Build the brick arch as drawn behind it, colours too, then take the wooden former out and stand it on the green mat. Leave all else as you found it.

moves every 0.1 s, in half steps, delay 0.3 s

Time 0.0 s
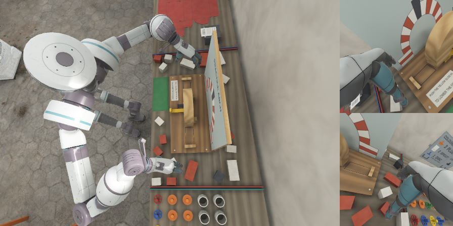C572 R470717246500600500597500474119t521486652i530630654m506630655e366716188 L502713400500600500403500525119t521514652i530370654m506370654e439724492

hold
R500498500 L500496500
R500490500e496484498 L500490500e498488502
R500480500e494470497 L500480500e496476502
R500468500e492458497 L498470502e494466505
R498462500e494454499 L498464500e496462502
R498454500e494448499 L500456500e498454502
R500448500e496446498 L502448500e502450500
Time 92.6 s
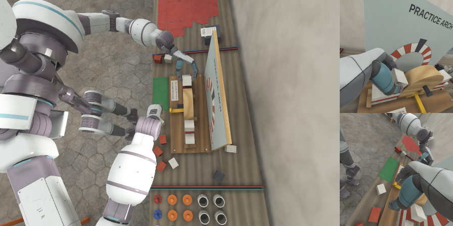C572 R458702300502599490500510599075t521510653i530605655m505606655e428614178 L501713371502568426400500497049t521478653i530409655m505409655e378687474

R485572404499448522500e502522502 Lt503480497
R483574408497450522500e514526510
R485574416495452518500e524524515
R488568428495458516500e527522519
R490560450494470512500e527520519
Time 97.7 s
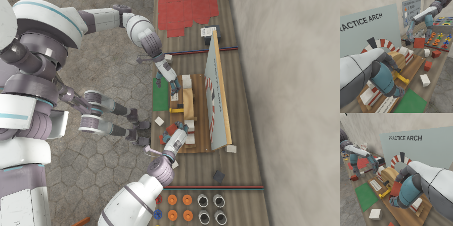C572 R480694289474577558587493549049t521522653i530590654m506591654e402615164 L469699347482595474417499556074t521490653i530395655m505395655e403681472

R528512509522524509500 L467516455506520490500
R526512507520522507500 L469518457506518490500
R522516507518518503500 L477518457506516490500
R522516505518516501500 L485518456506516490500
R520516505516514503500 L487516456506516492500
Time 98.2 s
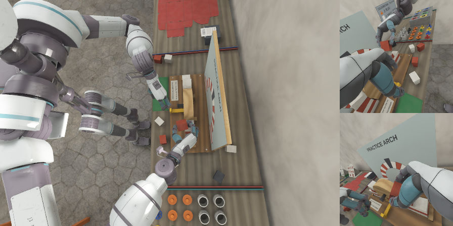C572 R493697293483556581598499521049t522521653i530590654m506591654e405624166 L458705330490599489433501574074t521490653i530395655m505395655e412689459

R520514507516514503500 L487516456506516492500
R518518511516514501500 L490520444508520488500
R514530512514514502500 L498530420509528484500
R510530510510510502500 L505534396511534480500
R506524504 L513538388511536480500
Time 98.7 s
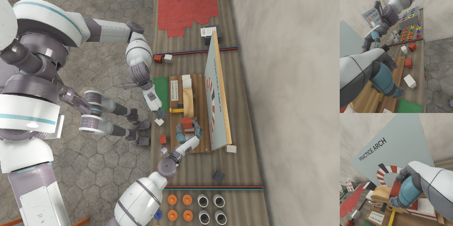C572 R499699295492543590600501508049t522521653i530590654m506591654e402640168 L454710319497600495444502583074t521490653i530395655m505395655e417694449

R502514502 L515540389509536480500
L515542399507534480500
L511544418505528482500
L508552442502518486500e511504460
L503554466500510492500
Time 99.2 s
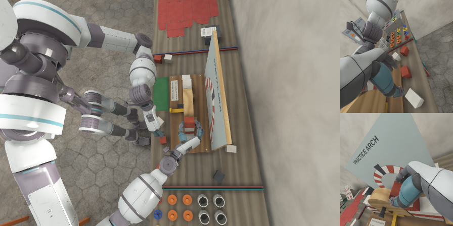C572 R501705297498536593600502501049t522521653i530590654m506591654e399653171 L456719295513599504470500595074t521490653i530395655m505395655e431698426

L502550486
L500538498
Rt501521497 L500522504
L500508502
hold
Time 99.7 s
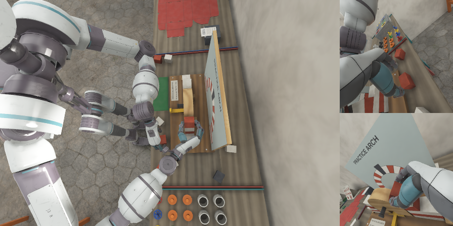C572 R501706297498536593600502501049t522521653i530590654m506591654e398653171 L458731281524597504485499599074t521489653i530395655m505395655e434700416

hold
hold
R500504502 L500510502t500498500i500501500m500502500
R500510504 L500522502500502500500t500495500i500504500m500505500
R498514504 L500538502m500505500
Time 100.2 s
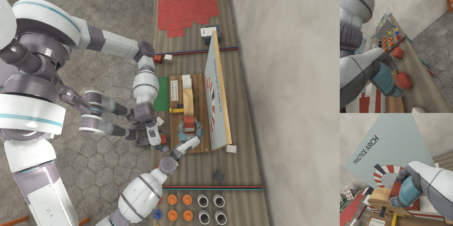C572 R501705297498536593600502501048t521521653i530590654m506591654e398653171 L458734282524597504485500599074t521489653i530395655m505395655e432701417

R498512504500500498500 L500544500t500496500i500504500m500506500
R500508502 L500542500t500496500i500504500m500506500
L498532500498500498500t500496500i500505500m500506500
L500516500t500496500i500505500m500506500
Lt500496500i500506500m500506500
